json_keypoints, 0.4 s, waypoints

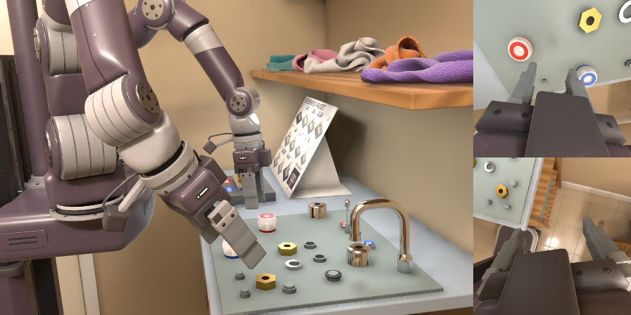R 276 -394 186, 50 23 -83, 43 -90 1, 94. L 372 38 104, 7 -4 -100, -40 -92 1, 49. Base. Camera 230 -970 423, 10 97 -21, 99 -12 -6
{"right": {"points": [215.4, -421.1, 286.4, 251.6, -342.0, 186.0, 300.2, -445.1, 186.9]}, "left": {"points": [364.4, 43.0, 224.1, 358.4, 6.2, 104.9, 386.2, 69.5, 104.0]}, "base": [0.0, 0.0, 0.000]}

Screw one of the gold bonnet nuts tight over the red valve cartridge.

{"right": {"points": [215.6, -421.7, 286.2, 251.6, -342.4, 185.9, 300.3, -445.4, 186.7]}, "left": {"points": [356.6, -123.0, 201.8, 336.2, -151.9, 82.0, 378.4, -97.2, 81.6]}, "base": [0.1, 0.0, 0.000]}
